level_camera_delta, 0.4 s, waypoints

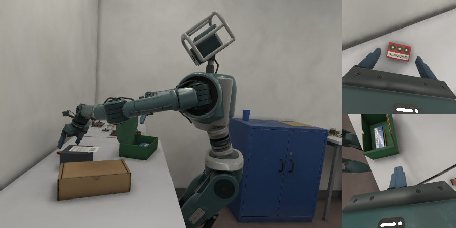R -174 245 1428, -12 77 -63, -98 0 18, 0. L -491 325 1078, -45 86 24, 46 -1 89, 95. Base. Camera 379, 1 12 99, 100 -8 0

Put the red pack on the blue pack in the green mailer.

R500500500500500500501 L487536507500499500496 B500500500
